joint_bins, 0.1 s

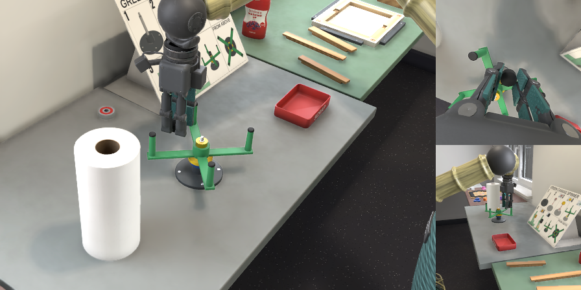R joints 118 30 69 103 -67 -79 -121, 710 -30 107, -1 0 -100, 11 -99 0, 28. Torso joints 399. Camera 299 802 779, 28 -74 -62, -90 -42 9

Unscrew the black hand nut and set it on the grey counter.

126 126 123 122 128 132 156 44 130
